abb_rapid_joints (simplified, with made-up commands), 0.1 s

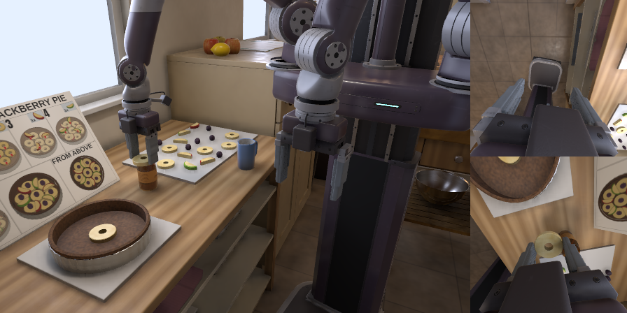R joints 44 43 25 93 -2 19 -48, 341 -461 135, -1 -1 -100, 10 -99 0, 55. L joints -33 24 30 105 0 21 33, 350 2 213, 0 0 -100, 0 -100 0, 94. Torso joints 841. Base. Camera 849 201 502, -74 -53 -42, -59 81 0
T_ROB_R: MoveAbsJ [43.7,43.4,25.3,92.6,-1.9,18.9,-47.9], v10, fine, tool0;
T_ROB_R: g_MoveTo 55.3;
T_ROB_L: MoveAbsJ [-32.7,23.9,29.6,105.2,0.0,21.3,32.7], v10, fine, tool0;
T_ROB_L: g_MoveTo 94.0;
Set_torso [841.0];
Set_base [0.0,0.0,0.0];

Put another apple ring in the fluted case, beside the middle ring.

T_ROB_R: MoveAbsJ [36.9,47.5,23.4,87.2,-0.8,21.7,-43.2], v300, fine, tool0;
T_ROB_R: g_MoveTo 49.9;
T_ROB_L: MoveAbsJ [-32.7,23.9,29.6,105.2,0.1,21.3,32.6], v10, fine, tool0;
Set_base [0.0,-0.1,0.0];
